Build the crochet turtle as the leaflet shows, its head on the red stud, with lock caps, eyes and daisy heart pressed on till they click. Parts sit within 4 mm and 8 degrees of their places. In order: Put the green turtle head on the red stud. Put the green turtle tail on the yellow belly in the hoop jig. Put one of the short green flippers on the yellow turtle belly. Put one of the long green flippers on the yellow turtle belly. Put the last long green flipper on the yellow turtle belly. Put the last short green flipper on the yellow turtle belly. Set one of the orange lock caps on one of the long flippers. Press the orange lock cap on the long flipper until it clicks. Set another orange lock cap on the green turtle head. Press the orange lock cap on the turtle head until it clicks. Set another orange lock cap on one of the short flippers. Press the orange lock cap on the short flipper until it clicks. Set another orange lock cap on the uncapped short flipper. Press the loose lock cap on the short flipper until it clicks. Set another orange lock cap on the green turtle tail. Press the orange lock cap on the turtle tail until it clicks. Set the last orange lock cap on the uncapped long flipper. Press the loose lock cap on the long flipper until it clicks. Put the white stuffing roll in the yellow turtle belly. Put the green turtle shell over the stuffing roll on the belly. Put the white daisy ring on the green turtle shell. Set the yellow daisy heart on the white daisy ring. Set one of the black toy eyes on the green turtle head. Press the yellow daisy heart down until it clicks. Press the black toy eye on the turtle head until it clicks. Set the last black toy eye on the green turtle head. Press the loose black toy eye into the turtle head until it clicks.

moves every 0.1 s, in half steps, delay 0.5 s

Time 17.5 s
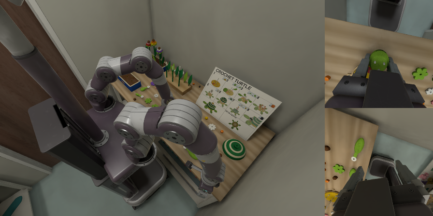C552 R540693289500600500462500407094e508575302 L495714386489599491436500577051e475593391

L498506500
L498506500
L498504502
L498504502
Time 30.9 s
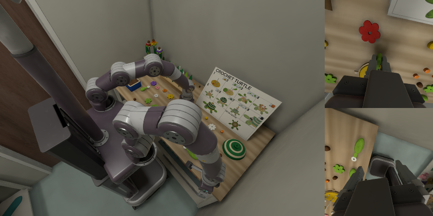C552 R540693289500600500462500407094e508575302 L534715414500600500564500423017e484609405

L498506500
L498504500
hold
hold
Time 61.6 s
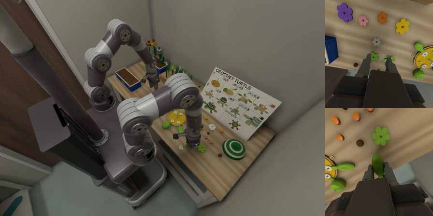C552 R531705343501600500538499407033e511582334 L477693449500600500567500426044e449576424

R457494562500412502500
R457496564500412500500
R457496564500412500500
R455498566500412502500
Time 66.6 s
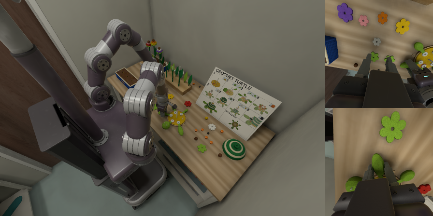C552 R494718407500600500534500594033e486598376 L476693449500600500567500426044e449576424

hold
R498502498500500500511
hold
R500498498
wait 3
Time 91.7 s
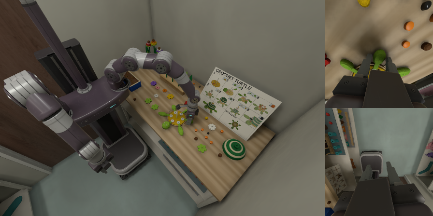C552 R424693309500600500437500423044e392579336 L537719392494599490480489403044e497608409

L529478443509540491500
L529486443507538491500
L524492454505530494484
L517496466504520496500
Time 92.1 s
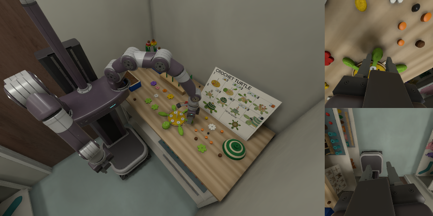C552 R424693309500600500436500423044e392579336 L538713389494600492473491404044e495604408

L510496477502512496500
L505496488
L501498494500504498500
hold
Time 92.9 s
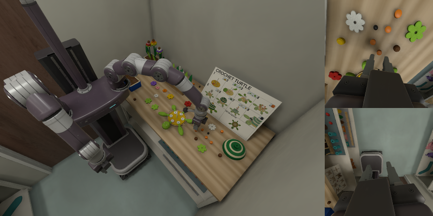C552 R424693309500600500437500423044e392579336 L547710375500600500443500418028e495610398

L498508500
L498522500
L498532500
L496534500
L496528500
L498520500
L498512500
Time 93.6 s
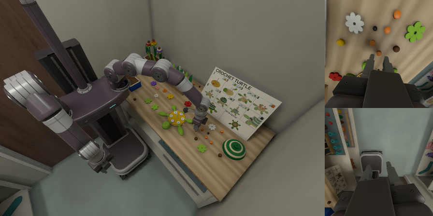C552 R424693309500600500437500423044e392579336 L547710374500600500443500418028e496611397

L498506500
L498502500
hold
L496498500
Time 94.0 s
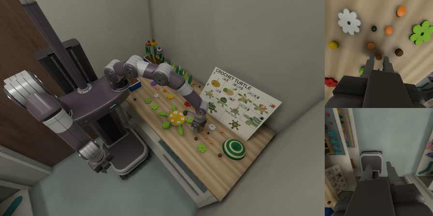C552 R424693309500600500437500423044e392579336 L547718374500600500443500418028e497617397

L496498500500500500472
hold
hold
hold
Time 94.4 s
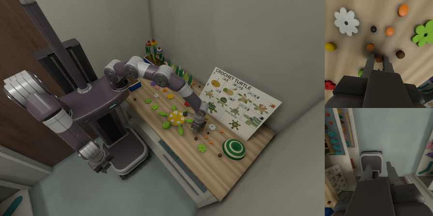C552 R424693309500600500437500423044e392579336 L547720374500600500443500418028e497619397

hold
hold
L498482500
L496466502
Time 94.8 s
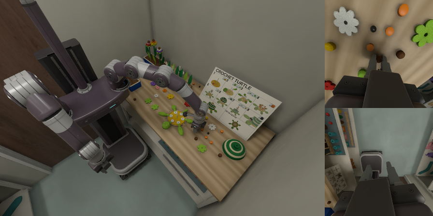C552 R424693309500600500437500423044e392579336 L547720374500600500443500418017e497619397

L489448507
L479436514
L466420523
L451414534
L436416545
L426428554
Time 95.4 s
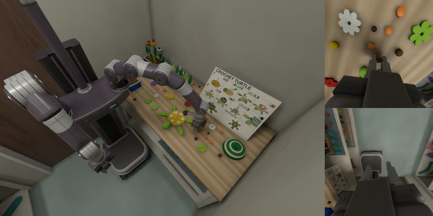C552 R424693309500600500437500423044e392579336 L547716375500600500443500418017e496616397

L421442559
Re500504500 L415458561e452428532
L413482563
L415508561
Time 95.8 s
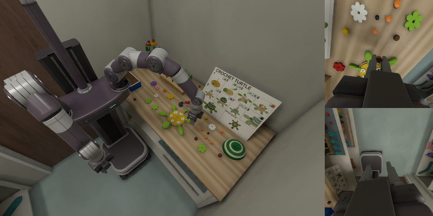C552 R424693309500600500436500423044e392579336 L537697381501600499443500418017e488593402

L428540552
L447560538
L468564525
L481558514
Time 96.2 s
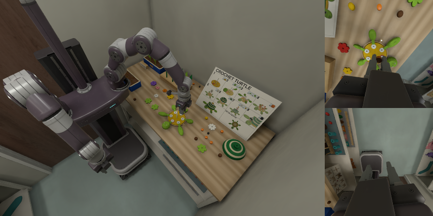C552 R424693309500600500437500423044e392579336 L520688394501600499443500418017e477577410

L491544507
L494530502
L496518500
L498508500
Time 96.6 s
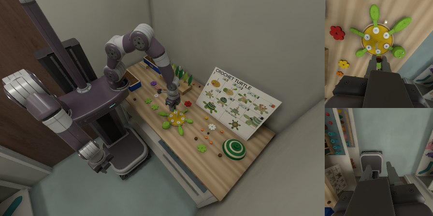C552 R424693309500600500437500423044e392579336 L508698402500600500443499418017e476577412

hold
hold
hold
hold
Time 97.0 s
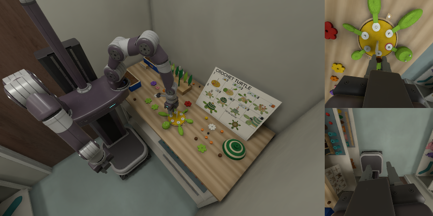C552 R424693309500600500437500423044e391579336 L507707403500600500443500418017e481584411

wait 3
L496510502
L494520502
L494522502
L496518502
L496512502
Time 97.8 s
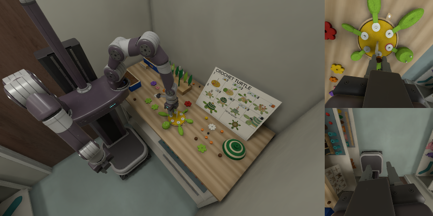C552 R424693309500600500437500423044e391579336 L507708403500600500443500418017e482585411

L496506500
L498504500
L498506500
L498504500
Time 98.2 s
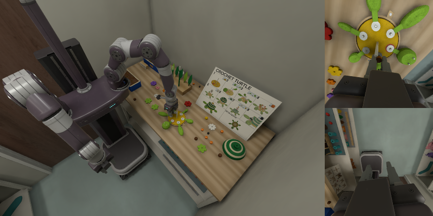C552 R424693309500600500437500423044e391579336 L506712403500600500443500418017e483588411

L498504500
hold
hold
hold
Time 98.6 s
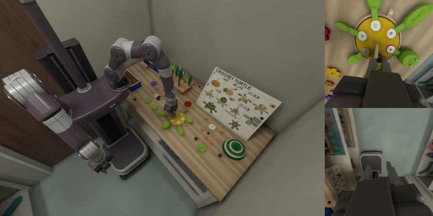C552 R424693309500600500437500423044e391579336 L506714404500600500443500418017e484590410

hold
hold
L498498500500500500510
L498498500500500500508
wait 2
L498492500
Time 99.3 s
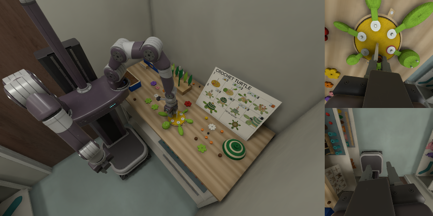C552 R424693309500600500437500423044e391579336 L506715404500600500443500418017e485591410

L498482500
L498480500
hold
hold
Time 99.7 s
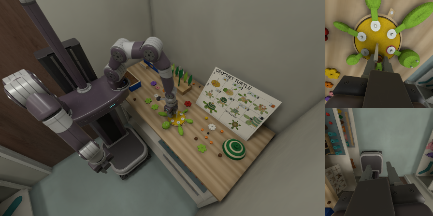C552 R424693309500600500437500423044e391579336 L506715403500600500443500418025e485591410

L498500502502500500475
hold
hold
hold
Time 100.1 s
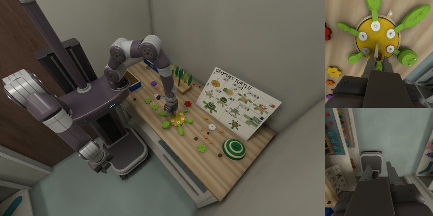C552 R424693309500600500437500423044e391579336 L506712403500600500443500418025e484589410

hold
L498504500
L498510500
L498512500
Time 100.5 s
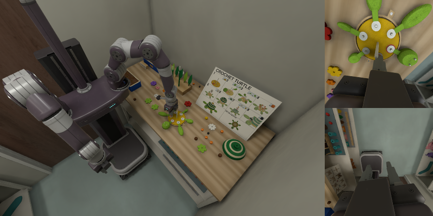C552 R424693309500600500437500423044e391579336 L506712404500600500443500418000e484589410

L498516500
L498520500
L498524500
L498524500
hold
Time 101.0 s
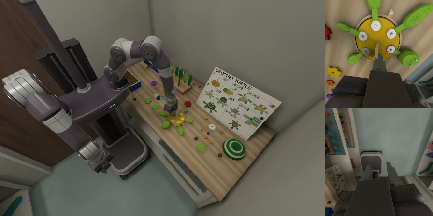C552 R424693309500600500437500423044e391579336 L506713404500600500443500418000e484589410

hold
L498508500
L498494498
L499476486
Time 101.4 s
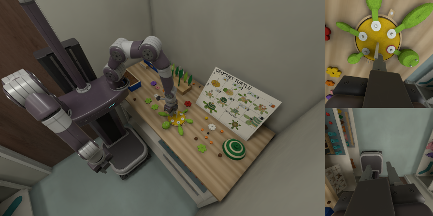C552 R423693309500600500437500423044e392579336 L506714404501600501443501418000e485590410

L500462470498498500500
L502464446498494498500
L510472421498492496500
L528482407498490496500
L547490408498488496528
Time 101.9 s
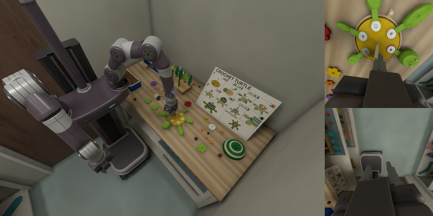C552 R424693309500600500436500423044e391579336 L506713403500600501443500418000e483588409

L570496426496488496500
L590500450496486494500
L604504477496486494500
L608506497496486494500
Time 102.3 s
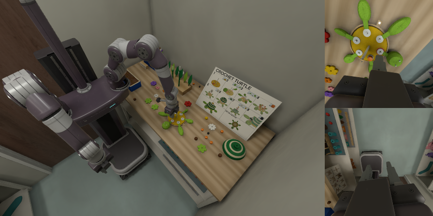C552 R423693309500600500436500423044e391579336 L508707392501600500446501416000e480586404

L605506507495488492500
L597506510497488492500
L581506505498490494500
L564506501498494496500
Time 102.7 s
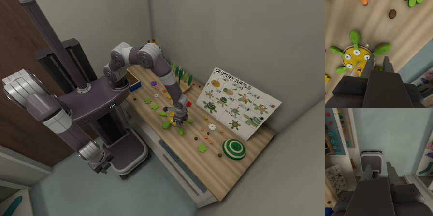C552 R424693309500600500437500423044e391579336 L523706376504600499454501411028e484592397

L548504496498496496500
L532504493
L518502495500498498500
L508498497
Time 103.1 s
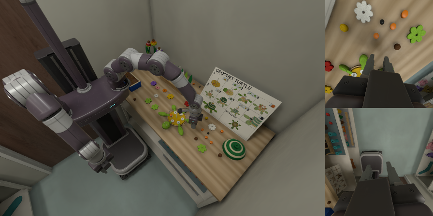C552 R424693309500600500437500423044e391579336 L545708377508600497462500407028e493603399

hold
hold
L498498502
hold
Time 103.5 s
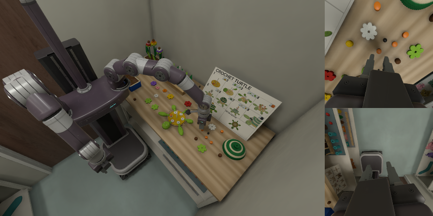C552 R424693309500600500436500423044e391579336 L556709376509600496465500406028e497612399

hold
hold
L498508500
L500522498
L502532498
